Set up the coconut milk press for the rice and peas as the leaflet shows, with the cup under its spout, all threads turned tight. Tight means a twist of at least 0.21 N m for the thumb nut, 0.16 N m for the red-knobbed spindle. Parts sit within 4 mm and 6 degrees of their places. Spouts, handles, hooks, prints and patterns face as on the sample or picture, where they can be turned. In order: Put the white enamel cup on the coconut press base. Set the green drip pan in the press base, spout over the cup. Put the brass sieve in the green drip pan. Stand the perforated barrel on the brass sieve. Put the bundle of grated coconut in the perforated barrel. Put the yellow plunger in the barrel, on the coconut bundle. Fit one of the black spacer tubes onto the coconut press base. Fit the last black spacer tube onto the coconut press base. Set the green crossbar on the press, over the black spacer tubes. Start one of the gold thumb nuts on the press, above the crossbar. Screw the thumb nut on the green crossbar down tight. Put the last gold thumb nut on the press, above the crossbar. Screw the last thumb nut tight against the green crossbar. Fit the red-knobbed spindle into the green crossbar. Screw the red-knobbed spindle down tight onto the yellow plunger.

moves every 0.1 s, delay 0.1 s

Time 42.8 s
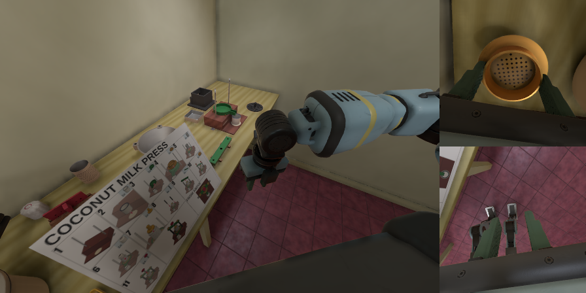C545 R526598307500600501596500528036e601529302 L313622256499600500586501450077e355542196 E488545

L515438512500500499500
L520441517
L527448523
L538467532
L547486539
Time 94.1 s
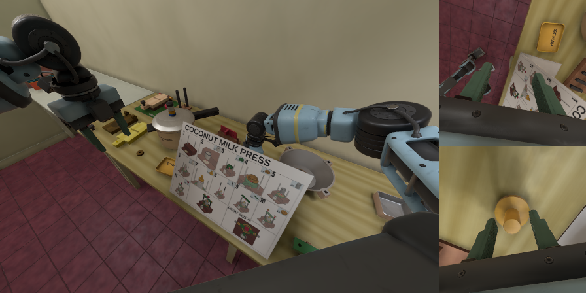C545 R532630356500600501505501400048e586544309 L428563321499600500550500587060e380523262 E488545

R501500501
hold
hold
hold
hold
R502487499
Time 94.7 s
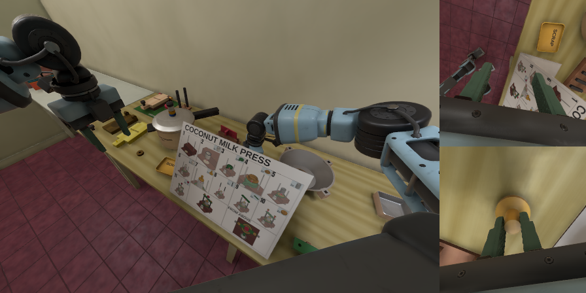C545 R533630356500600501505501400022e586544309 L428563321499600500550500587060e380523262 E488545

R505473498e509482498
R508459497e513475496
R513450495e521474491
R521445494e527474487
R530449491e530477484
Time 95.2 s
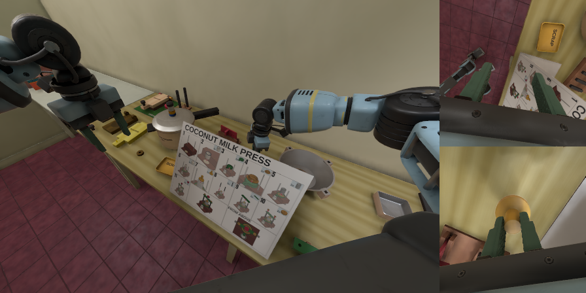C545 R536613355500600501505501400022e593534307 L428563321500600500550500587060e380523262 E488545

R542462488499500500500e538482477
R554477485e544490471
R560487482
R560491482
R557496483499500500500
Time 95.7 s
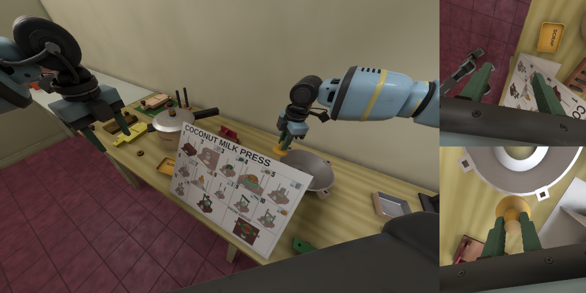C545 R561595348499600501505501400022e614527293 L428563321500600500550500587060e380523262 E488545

R550499486
R537505490
R524508493
R512506496
hold
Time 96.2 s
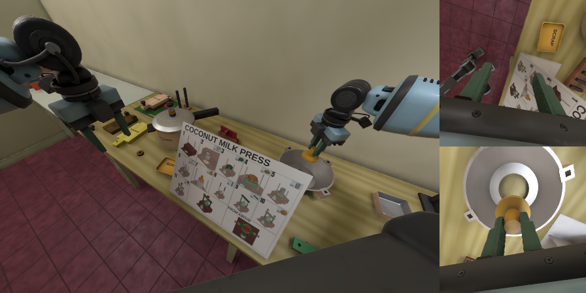C545 R585596341499600500506500400022e629532278 L428563321499600500550500587060e380523262 E488545

hold
hold
hold
B500500499
B499504491
B496510476
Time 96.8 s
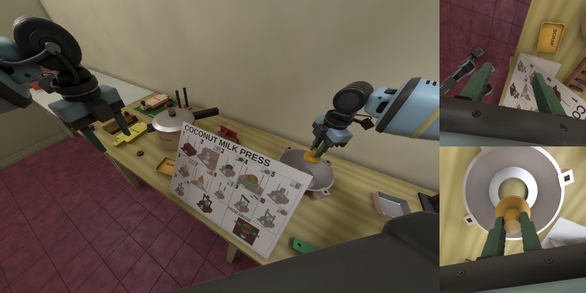C545 R586596340499600500505500400022e629532277 L428563321499600500550500587060e380523262 E488545

B494516460
B493522447
B492526438
B492527434
B492527436
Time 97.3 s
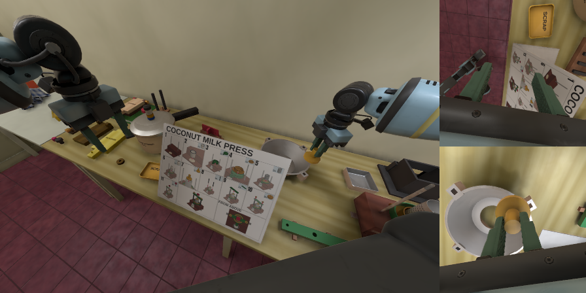C545 R586596340499600500505500400022e629532281 L428563321499600500550500586060e380523260 E488545

B492524442
B494519452
B496513466
R501501502 B498507482
hold
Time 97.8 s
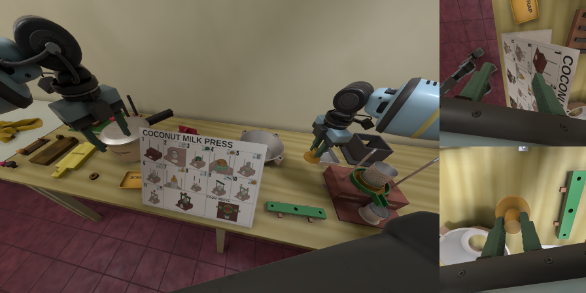C545 R586596340499600501505501400022e629532278 L428563321499600500550500587060e380523262 E488545

hold
hold
hold
hold
R505491502500505500500
R512482506500511500500
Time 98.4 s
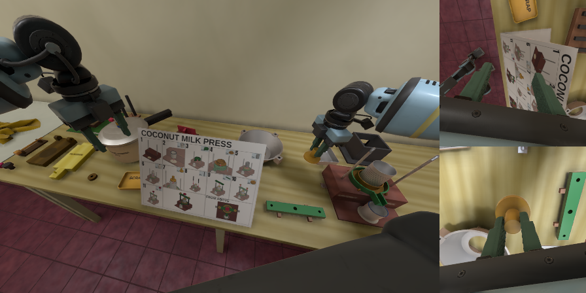C545 R586596340500600500505500400022e629532277 L428563321499600500550500587060e380523262 E488545

R521477509500518500500
R528476511500525500500
R534476511500530500500
R538478509500533500500
R540479505500533500500
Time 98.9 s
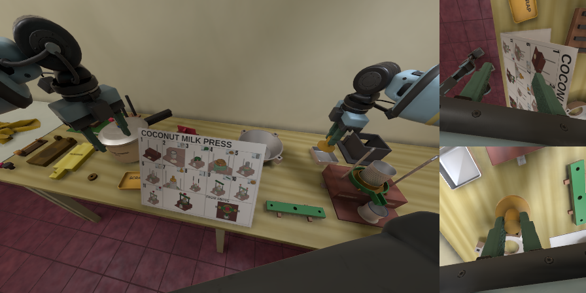C545 R599585345499600500467500406022e631531275 L428563321499600500550500587060e380523262 E488545

R540480500500533499500e505496489
R539481493500533499500e507496488
R538481488500533500500
R536484482500534500500
R534490477499534500500
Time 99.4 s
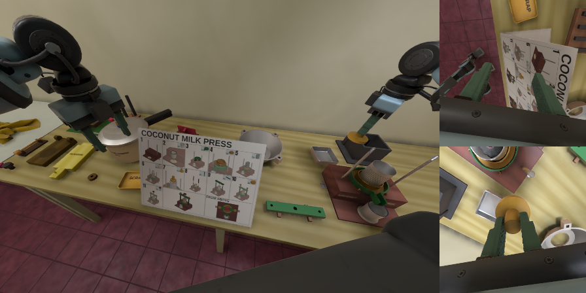C545 R621573344500600501417500445022e634530268 L428563321500600500550500587060e380523262 E488545

R531500472499534500500
R527511470500533499500
R521524473500529499500
R515533478500523500500
R510531484500515500500
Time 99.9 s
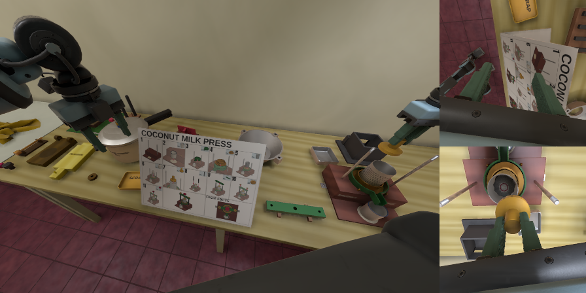C545 R636576329501600501400501504022e641538254 L428563321500600500550500587060e380523262 E488545

R506523490500508500500
R502512495
R500503498500501500500
R500500500
hold
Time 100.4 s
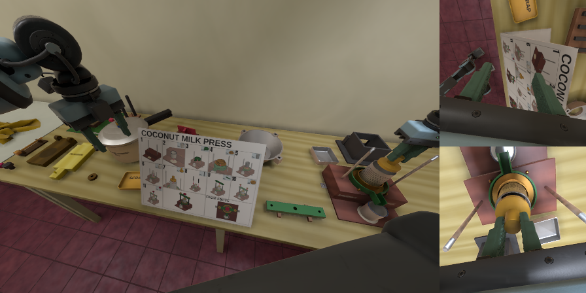C545 R639587324501600501402500520022e643542247 L428563321499600500550500587060e380523262 E488545

hold
hold
hold
R500499501
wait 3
R500506500
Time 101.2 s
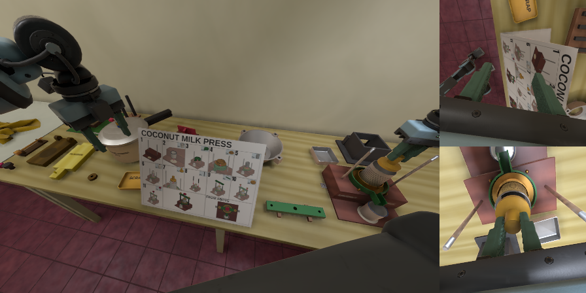C545 R639587324501600501402500520022e643541248 L428563321499600500550500587060e380523262 E488545

R500513500
R500518500499500500500
R500519500
R500516500
R500511500
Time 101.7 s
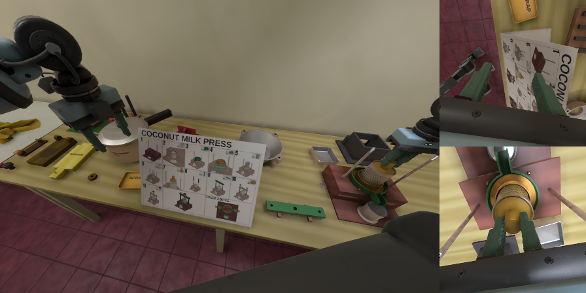C545 R639595325501600500402501520022e643542248 L428563321499600500550500587060e380523262 E488545

R500506500
hold
hold
R500500500500500500512
hold
